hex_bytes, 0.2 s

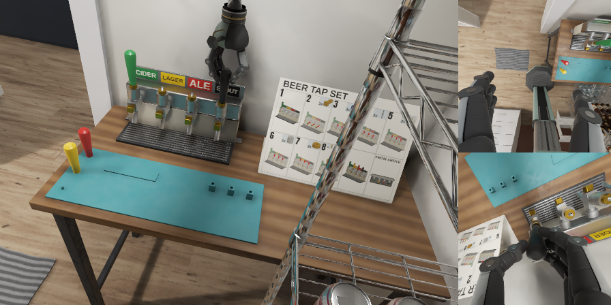R 41 395 765, 0 100 -1, -88 1 48, 25, tips 0 -20 145, 23 14 145, 0 23 148, -23 14 145. L -573 127 760, 0 100 0, 98 0 -17, 126, tips 0 76 145, 23 -74 147, 0 -74 147, -23 -74 147. Base. Camera 671, 8 66 75, 99 -12 0

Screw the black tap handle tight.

8188037FD8007F7D0CEB28007E87FF800813809800800800800813809800800800800800800000800800800800800800800800800800800800800800800
